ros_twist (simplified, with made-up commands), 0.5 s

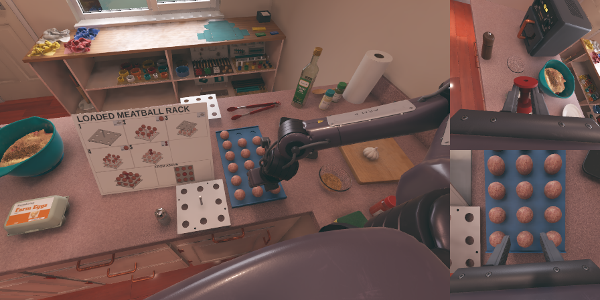R 373 -268 86, 29 -4 -96, -15 -99 0, 53. L 481 505 346, 61 42 -67, 77 -51 38, 21. Base. Head -23 53. Camera 123 -29 692, 55 -24 -80, -40 -92 0

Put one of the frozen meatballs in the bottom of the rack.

right_twist: {linear: {x: -0.014, y: 0.007, z: -0.080}, angular: {x: 0.00, y: -0.01, z: 0.00}}
right_gripper: {position: 0.053}
left_twist: {linear: {x: 0.000, y: 0.000, z: 0.000}, angular: {x: 0.00, y: 0.00, z: 0.00}}
left_gripper: {position: 0.009}
cmd_vel: {linear: {x: 0.000, y: 0.000}, angular: {z: 0.000}}
head: {pan: 0.00, tilt: 0.00}
